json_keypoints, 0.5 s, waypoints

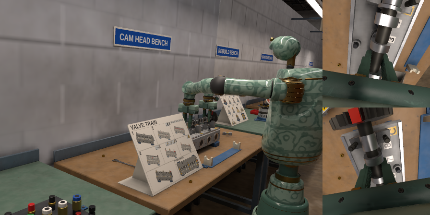R 506 -185 168, 0 0 -100, -97 26 0, 22. L 569 57 171, 0 0 -100, -97 26 0, 22. Base. Camera 150 1660 534, 34 -93 -16, -93 -35 6
{"right": {"points": [505.9, -185.7, 288.3, 525.7, -190.7, 168.2, 485.3, -180.0, 168.4]}, "left": {"points": [568.8, 56.6, 290.5, 548.7, 62.4, 170.5, 589.1, 51.8, 170.5]}, "base": [0.0, 0.0, 0.000]}

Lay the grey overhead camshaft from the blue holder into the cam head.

{"right": {"points": [505.3, -184.7, 275.1, 514.7, -187.1, 155.1, 495.4, -181.9, 155.1]}, "left": {"points": [568.2, 56.8, 275.1, 558.7, 60.0, 155.1, 578.3, 54.8, 155.1]}, "base": [-0.2, -0.2, 0.000]}
